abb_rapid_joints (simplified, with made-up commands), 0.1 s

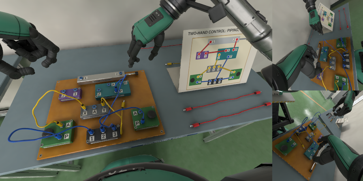R joints 69 50 -46 114 104 -87 -44, 408 -108 1071, 12 1 -99, -20 98 -2, 44, tips 15 25 125, 21 99 126, 6 68 126, -10 40 66, -22 39 59. L joints 87 76 -52 137 106 -75 9, 336 148 1132, 0 0 -100, -58 82 0, 6, tips 17 -32 107, 18 -62 108, 7 -43 74, -10 -41 66, -21 -39 60. Torso joints 272. Base. Head -11 49. Camera 116 -15 1316, 57 -13 -81, -20 -98 2
T_ROB_R: MoveAbsJ [69.2,50.2,-45.9,113.6,103.9,-87.1,-43.9], v10, fine, tool0;
T_ROB_R: g_MoveTo 43.7;
T_ROB_R: Set_thumb [14.6,24.9,124.8];
T_ROB_R: Set_index [21.0,98.8,125.6];
T_ROB_R: Set_middle [5.9,68.4,125.8];
T_ROB_R: Set_ring [-10.0,39.8,66.4];
T_ROB_R: Set_little [-21.7,39.4,59.2];
T_ROB_L: MoveAbsJ [87.1,76.4,-51.8,136.6,105.9,-75.2,8.7], v10, fine, tool0;
T_ROB_L: g_MoveTo 6.0;
T_ROB_L: Set_thumb [17.3,-31.7,106.6];
T_ROB_L: Set_index [18.0,-62.4,108.0];
T_ROB_L: Set_middle [6.7,-43.1,73.9];
T_ROB_L: Set_ring [-10.0,-40.6,65.9];
T_ROB_L: Set_little [-21.3,-38.8,59.5];
Set_torso [271.7];
Set_base [0.0,0.0,0.0];
Set_head [-11.4,48.8];

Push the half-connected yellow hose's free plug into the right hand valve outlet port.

T_ROB_R: MoveAbsJ [66.0,55.3,-43.1,115.8,105.4,-87.2,-53.5], v300, fine, tool0;
T_ROB_R: g_MoveTo 43.3;
T_ROB_R: Set_thumb [14.6,25.0,124.8];
T_ROB_R: Set_index [20.9,98.8,125.6];
T_ROB_R: Set_middle [5.5,67.8,125.2];
T_ROB_R: Set_ring [-10.0,39.9,66.5];
T_ROB_R: Set_little [-21.6,39.4,59.2];
T_ROB_L: MoveAbsJ [87.3,77.3,-51.2,136.2,107.1,-75.7,7.8], v40, fine, tool0;
T_ROB_L: Set_thumb [17.3,-31.8,106.6];
T_ROB_L: Set_index [18.0,-62.3,108.0];
T_ROB_L: Set_middle [6.7,-43.1,74.1];
T_ROB_L: Set_ring [-10.1,-41.1,65.8];
T_ROB_L: Set_little [-20.7,-39.1,60.0];
